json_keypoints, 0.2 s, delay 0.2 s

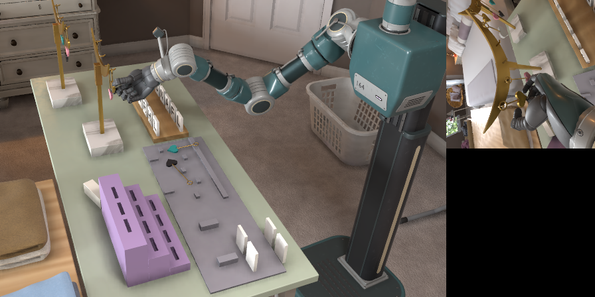R 724 -358 1027, 99 3 -13, -7 -70 -71, 24, tips 17 20 107, 16 74 107, 7 44 74, -10 41 66, -21 39 59. Base. Camera 1089 936 1786, -40 -70 -59, -88 47 5
{"arm": {"points": [604.7, -360.8, 1042.3, 725.3, -342.3, 1042.5, 722.1, -372.9, 1011.1], "thumb": [16.5, 19.7, 106.5], "index": [16.4, 73.8, 107.5], "middle": [6.6, 43.6, 73.9], "ring": [-9.8, 40.5, 65.5], "little": [-21.3, 39.1, 59.4]}, "base": [0.0, 0.0, 0.000]}

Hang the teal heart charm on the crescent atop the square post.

{"arm": {"points": [554.9, -386.4, 1063.2, 670.4, -346.8, 1059.3, 672.9, -383.5, 1031.7], "thumb": [16.5, 18.7, 106.5], "index": [16.4, 75.8, 107.5], "middle": [6.6, 43.7, 73.1], "ring": [-9.8, 40.0, 66.0], "little": [-21.2, 39.0, 58.9]}, "base": [0.2, -0.2, 0.000]}
